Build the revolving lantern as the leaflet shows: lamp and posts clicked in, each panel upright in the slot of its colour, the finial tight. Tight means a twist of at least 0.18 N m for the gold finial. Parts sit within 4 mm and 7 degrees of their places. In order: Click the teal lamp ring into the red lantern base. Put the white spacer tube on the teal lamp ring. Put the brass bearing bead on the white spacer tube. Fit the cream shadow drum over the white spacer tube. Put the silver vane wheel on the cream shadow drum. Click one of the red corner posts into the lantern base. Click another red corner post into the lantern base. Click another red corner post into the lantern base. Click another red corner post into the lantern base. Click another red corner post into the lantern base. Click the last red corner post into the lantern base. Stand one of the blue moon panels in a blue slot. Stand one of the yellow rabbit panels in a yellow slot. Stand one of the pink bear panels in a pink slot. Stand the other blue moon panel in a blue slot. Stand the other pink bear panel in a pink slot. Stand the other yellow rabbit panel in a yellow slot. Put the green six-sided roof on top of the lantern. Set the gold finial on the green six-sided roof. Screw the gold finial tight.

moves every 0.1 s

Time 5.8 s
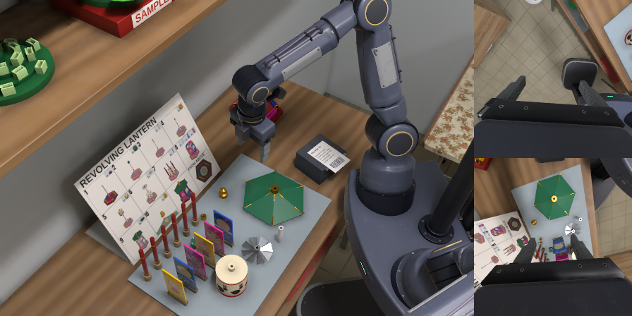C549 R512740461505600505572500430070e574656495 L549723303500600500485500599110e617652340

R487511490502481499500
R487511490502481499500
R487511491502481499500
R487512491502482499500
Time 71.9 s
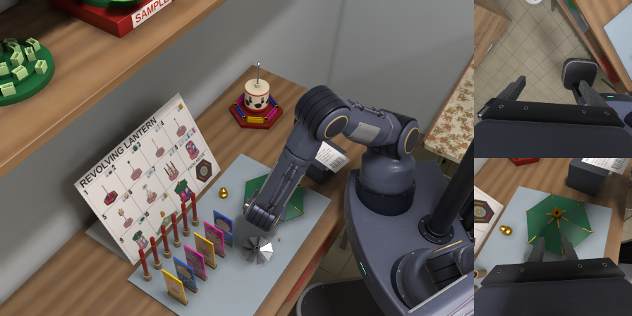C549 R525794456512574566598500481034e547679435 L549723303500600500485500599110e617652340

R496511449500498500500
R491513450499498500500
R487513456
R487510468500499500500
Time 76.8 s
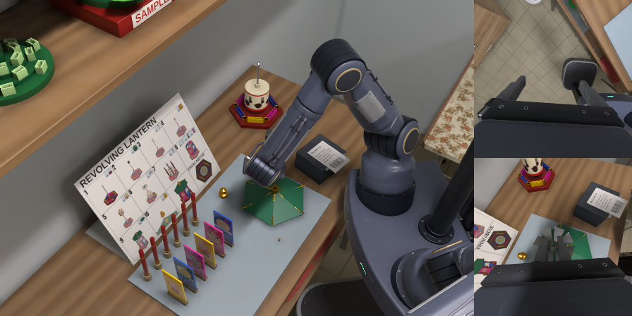C549 R524774481510575566599500485017e555664454 L549723303500600500485500599110e617652340

R503480549
R503480548e515487527
R503481548
R503481549
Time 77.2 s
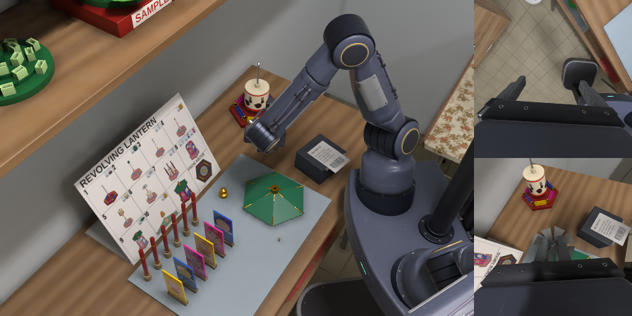C549 R525766502510575566599500485017e561658467 L549723303500600500485500599110e617652340

R503480549
R502480549
R502480549
R503481548
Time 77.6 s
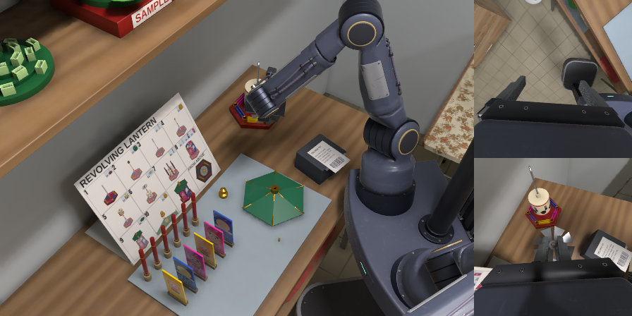C549 R526758523510575566599500485017e569654480 L549723303500600500485500599110e617652340

R502481548
R501481550
R500483549
R498487548
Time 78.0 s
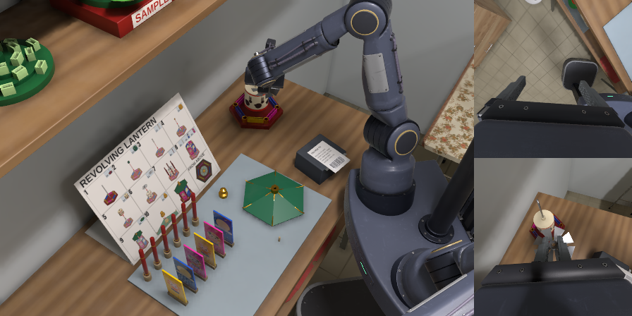C549 R525750545511575566599500485017e574654488 L549723303500600500485500599110e617652340

R496490546
R495494535
R496497524
R498499511
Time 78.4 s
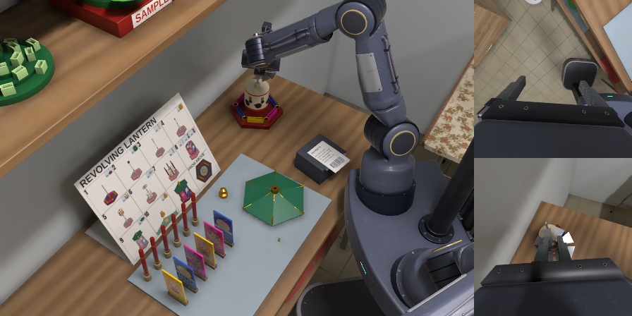C549 R523748559511574566599500484017e571655491 L549723303500600500485500599110e617652340

hold
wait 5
R501499499
hold
hold
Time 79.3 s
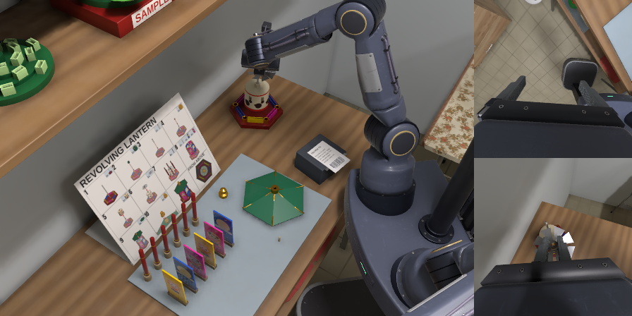C549 R523748559510574566599500485017e571656491 L549723303500600500485500599110e617652340

R501500500
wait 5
R500500511
R499500523
R498501530
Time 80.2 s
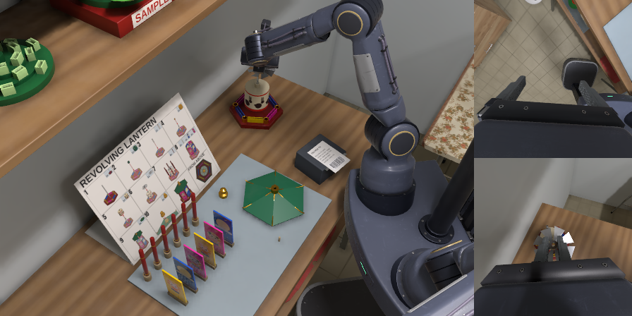C549 R523748562511574566599500484017e569657492 L549723303500600500485500599110e617652340

R498501533
R499500529
R500500522
R500502512
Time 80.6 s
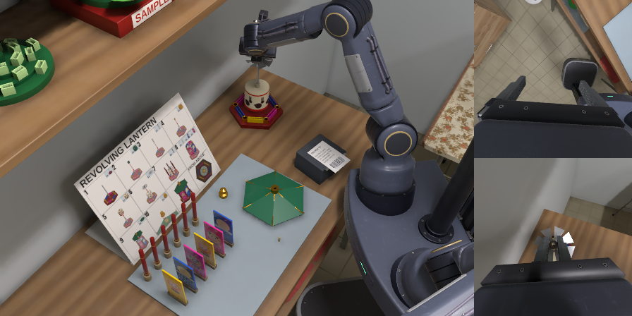C549 R522749576511575566599500484017e565660496 L549723303500600500485500599110e617652340

R500504504
R501506500
R502507500
R502506500
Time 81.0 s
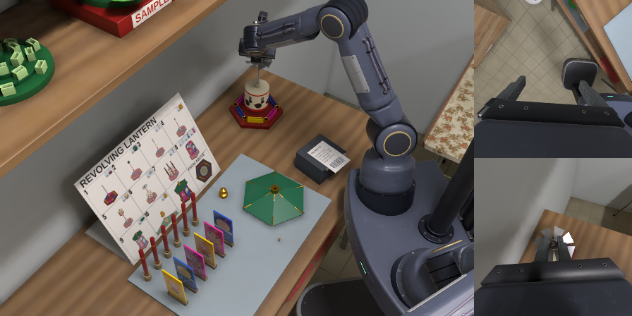C549 R522752577510574566599500485017e563661496 L549723303500600500485500599110e617652340

R501505500
R500503500
hold
R501500499
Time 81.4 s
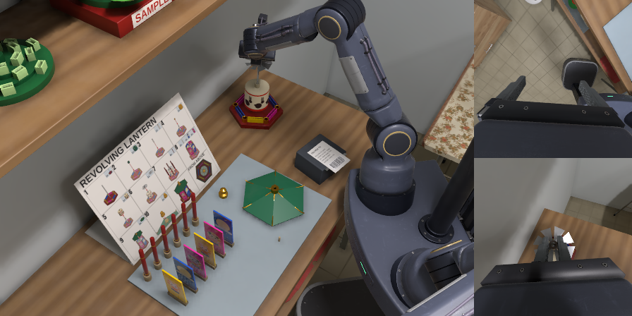C549 R522754577510574566599500485017e561662496 L549723303500600500485500599110e617652340

hold
R501501500
R501510500
R501521500
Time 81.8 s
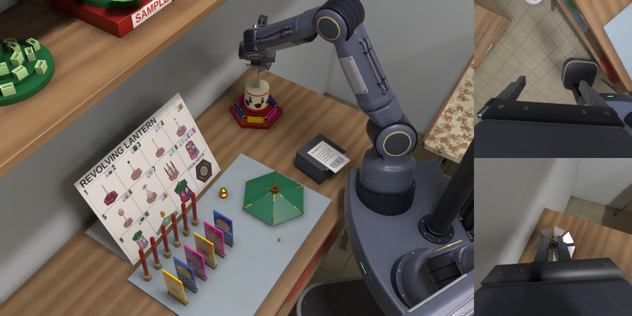C549 R522756576510574566599500485017e560663496 L549723303500600500485500599110e617652340

R501529500e479514498
R501532500e477516498
R501528500e480515499
R502522500e485512500
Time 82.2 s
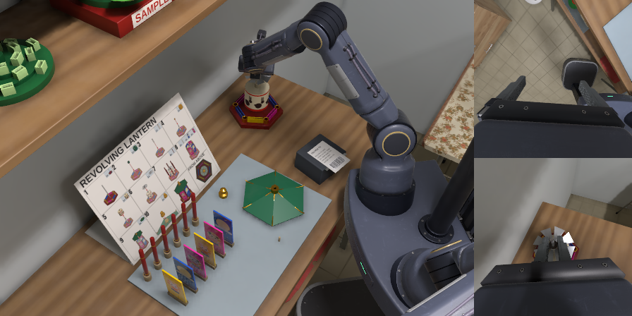C549 R522769577511574566599500485017e551669496 L549723303500600500485500599110e617652340

R501517500e488510500
R501511500500500500510e492507500
R501506500e496504500
Re499501500
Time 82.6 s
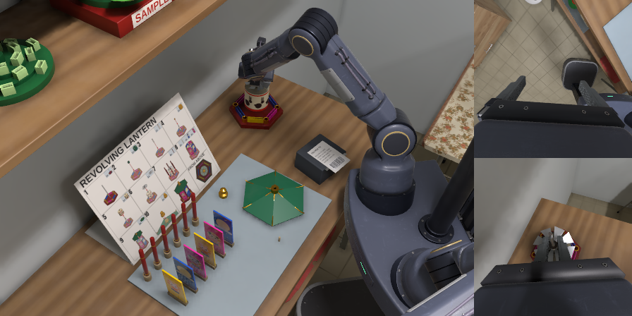C549 R522774577510574566599500485017e547673496 L549723303500600500485500599110e617652340

hold
hold
hold
hold
hold
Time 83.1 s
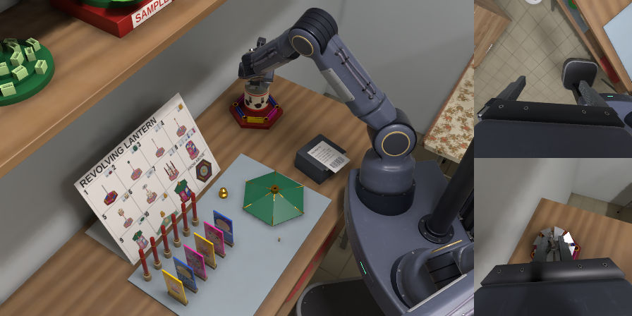C549 R522774577510574566599500485027e547673496 L549723303500600500485500599110e617652340

hold
hold
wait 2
R500493496
R498487489499500500500
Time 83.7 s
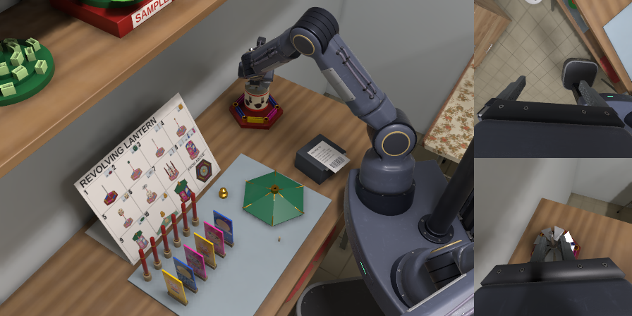C549 R521773575510574566599500485027e548672495 L549723303500600500485500599110e617652340

R493489474498501501500
R487495460496503501500
R483497452495504501500
R482498451495504501500
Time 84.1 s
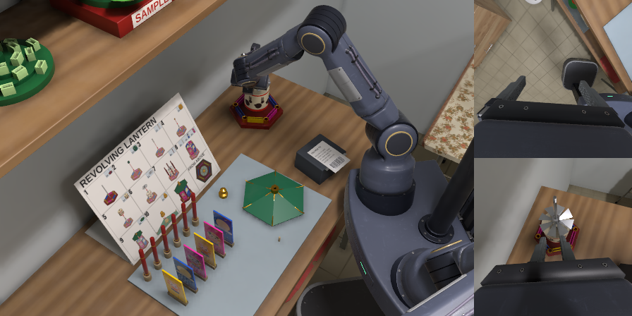C549 R515770558512578561598500481027e551667490 L549723303500600500485500599110e617652340

R482499451495504501500
R482499451494504501500
R482498452494505501500
R482498451495504501500
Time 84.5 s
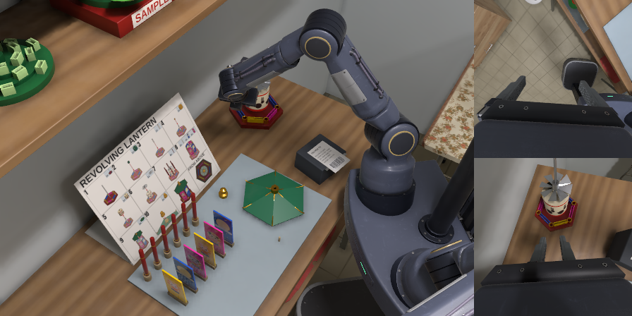C549 R507770537514583554597500474027e551666485 L549723303500600500485500599110e617652340

R481499451495504501500
R481499451495504502500e493503483
R481499451494504502500e492504482
R481499450494504502500e492505484
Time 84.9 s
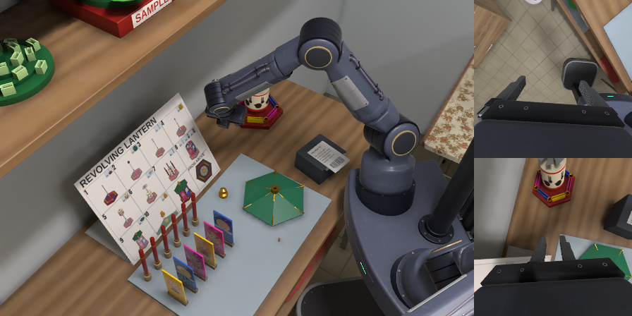C549 R498769515515587546595500469027e548667477 L549723303500600500485500599110e617652340

R482499451495504501500
R481499451495504501500
R481499451495504502500
R481499451495505503500
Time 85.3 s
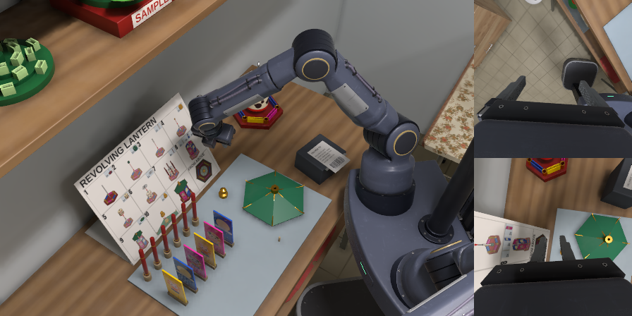C549 R490769493516591539593500463027e545670471 L549723303500600500485500599110e617652340

R481499453495504502500
R481499453495504502500
R481500451494504502500
R481500452495504502500
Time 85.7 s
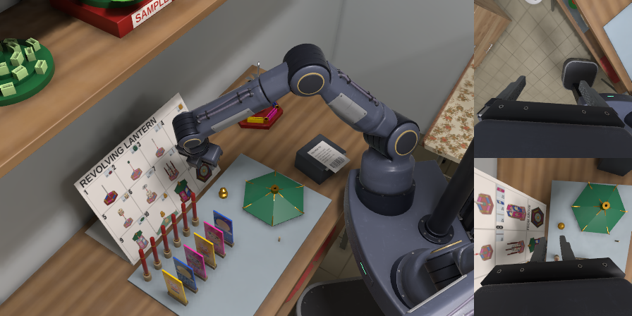C549 R481769472515594531590499457027e541674464 L549723303500600500485500599110e617652340

R481501453495504503500
R482502456495504503500
R486502468496503502500
R491502480
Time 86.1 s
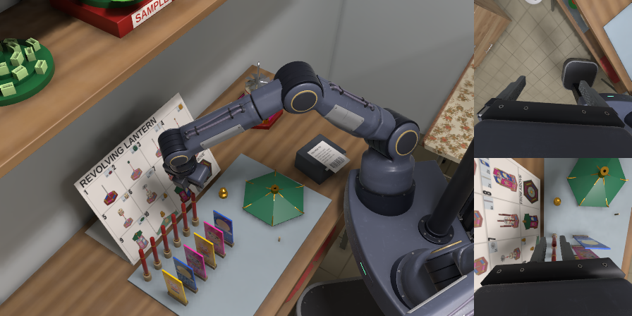C549 R474770455514596525588500452027e536681457 L549723303500600500485500599110e617652340

R496501490
R499500497499500501500
R501499501
hold
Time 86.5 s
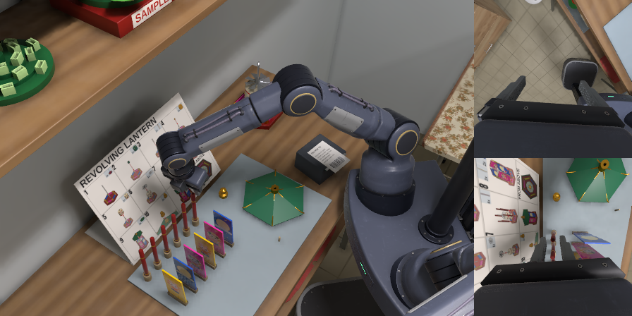C549 R473770453513596524588500452027e535682456 L549723303500600500485500599110e617652340

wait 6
R501499502
hold
hold
hold
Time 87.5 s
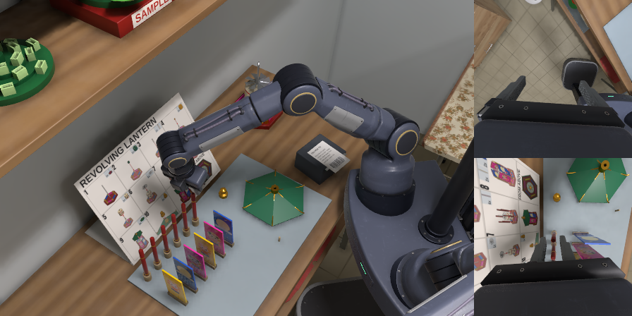C549 R473770454513596524588500452027e536682456 L549723303500600500485500599110e617652340

R501510501
R501519501
R501520501
R501516501
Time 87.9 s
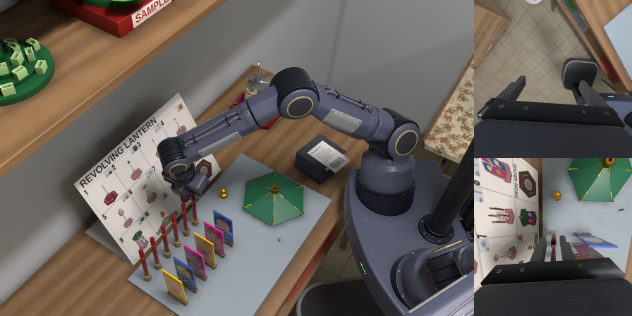C549 R473776454513596524588500452027e534685456 L549723303500600500485500599110e617652340

R502509501
R502503501
hold
R500499501500500500473
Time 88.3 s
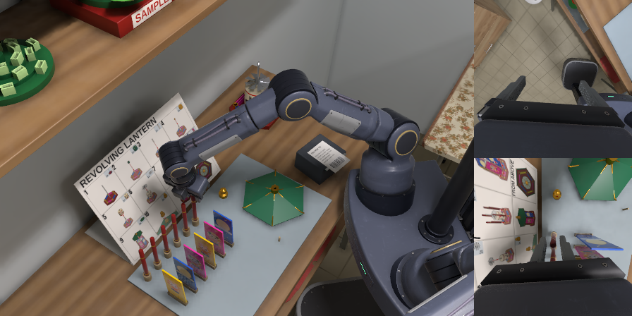C549 R473779454513596524588500452027e533685456 L549723303500600500485500599110e617652340

hold
hold
hold
hold
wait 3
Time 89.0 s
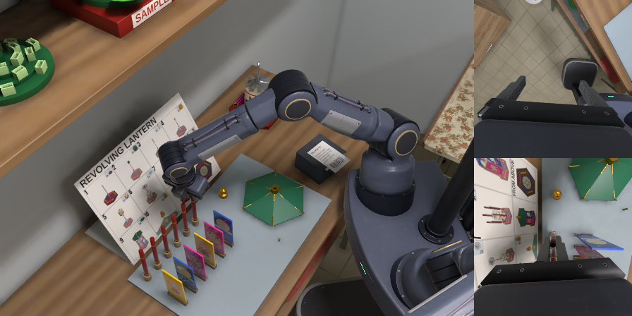C549 R473779454513596524588500452011e533686456 L549723303500600500485500599110e617652340

R501491501
R501483501
R501476500
R503474503
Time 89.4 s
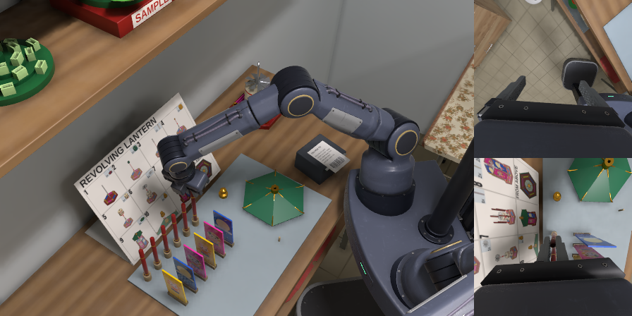C549 R473773454513596524588500452011e535683456 L549723303500600500485500599110e617652340

R510481521
R517490540e513480518
R520496549
R520498549
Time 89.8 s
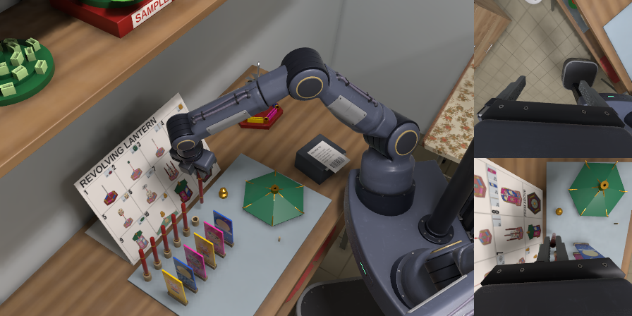C549 R479767468513596524588500452011e540675463 L549723303500600500485500599110e617652340

R519499550
R518499550
R517499551
R517500551
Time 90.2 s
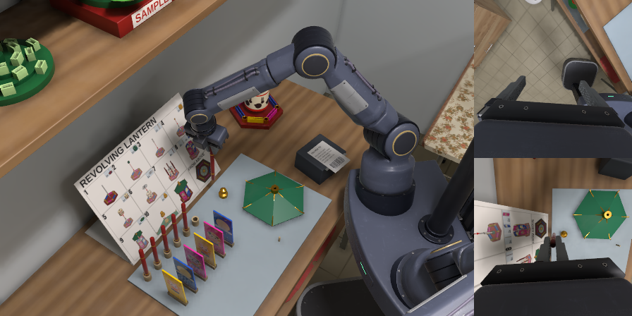C549 R486767490513596524588500452011e545669475 L549723303500600500485500599110e617652340

R517500549
R517500550
R517500551
R517500551
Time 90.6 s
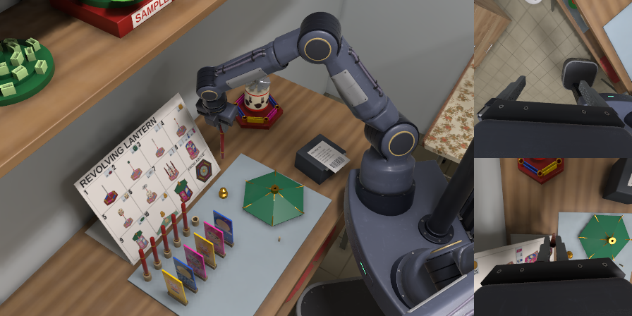C549 R493768512513596524588500452011e549667485 L549723303500600500485500599110e617652340

R517501549
R517501549
R517501550
R516501549
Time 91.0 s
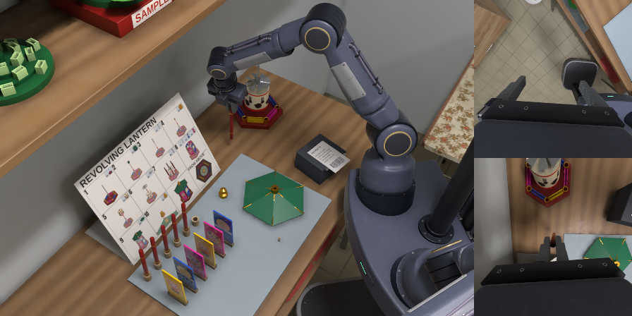C549 R500768533513596524588500452011e552668494 L549723303500600500485500599110e617652340

R516502548
R515502545
R512501534e499506510
R508501523
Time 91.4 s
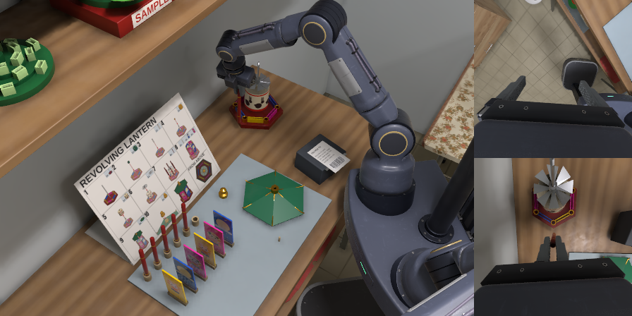C549 R506769552513596524588500452011e553670501 L549723303500600500485500599110e617652340

R504500511
hold
hold
hold
hold
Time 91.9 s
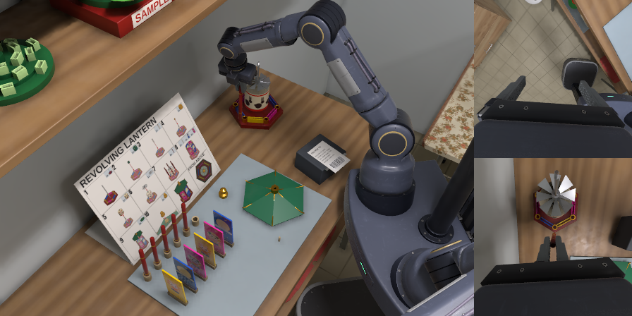C549 R507770555513596524588500452011e553671502 L549723303500600500485500599110e617653340

hold
R501499498
hold
hold
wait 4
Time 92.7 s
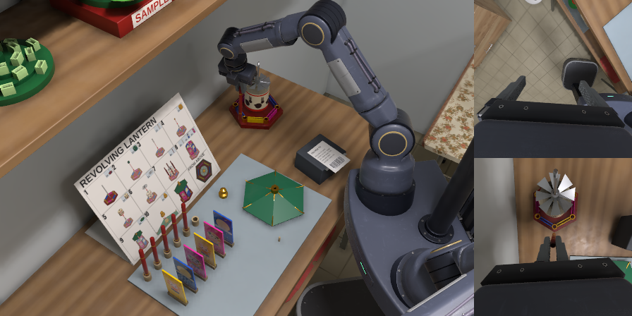C549 R507770555513596524588500452011e553671502 L549723303500600500485500599110e617653340

R505501506
R510501511
R511501512501500500500
R510501510
